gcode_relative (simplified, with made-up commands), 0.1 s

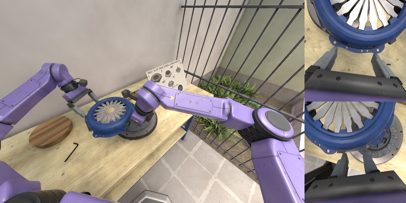R 401 147 1033, 12 38 -92, 98 -18 6, 40. L 441 410 1029, -6 -40 -91, -99 14 0, 94. Base. Camera 136 18 1426, 72 14 -68, 19 -98 0

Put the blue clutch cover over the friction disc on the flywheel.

T1 G91 G1 X0.0 Y0.0 Z0.0 A0.0 B0.0 C0.0 S40.3
T2 G91 G1 X0.0 Y0.0 Z0.0 A0.0 B0.0 C0.0 S93.6
M100 (base) 4.0 0.0 0.0
